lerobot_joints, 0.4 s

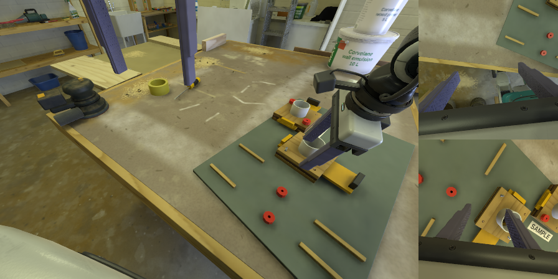R joints 121 36 -111 106 -77 68 -20, 493 -112 994, 25 13 -96, 97 -7 25, 74. L joints 154 37 -122 93 -42 101 -134, 384 215 1190, 0 0 -100, 0 -100 0, 128. Torso joints 326. Base. Camera 148 27 1299, 68 24 -69, 33 -94 0
{"right_j1.pos": 120.6, "right_j2.pos": 35.5, "right_j3.pos": -111.2, "right_j4.pos": 105.9, "right_j5.pos": -77.3, "right_j6.pos": 68.2, "right_j7.pos": -20.4, "right_grip.pos": 58, "left_j1.pos": 154.1, "left_j2.pos": 37.2, "left_j3.pos": -122.2, "left_j4.pos": 93.2, "left_j5.pos": -42.2, "left_j6.pos": 100.8, "left_j7.pos": -134.1, "left_grip.pos": 100, "t1.pos": 326.2, "forward.pos": 0.0, "left.pos": 0.0, "turn_left.pos": 0.0}

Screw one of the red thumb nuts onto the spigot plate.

{"right_j1.pos": 119.1, "right_j2.pos": 30.0, "right_j3.pos": -107.2, "right_j4.pos": 104.2, "right_j5.pos": -70.9, "right_j6.pos": 77.0, "right_j7.pos": -52.5, "right_grip.pos": 58, "left_j1.pos": 154.1, "left_j2.pos": 37.2, "left_j3.pos": -122.2, "left_j4.pos": 93.0, "left_j5.pos": -42.2, "left_j6.pos": 100.9, "left_j7.pos": -134.1, "left_grip.pos": 100, "t1.pos": 325.9, "forward.pos": -0.1, "left.pos": 0.0, "turn_left.pos": 0.0}
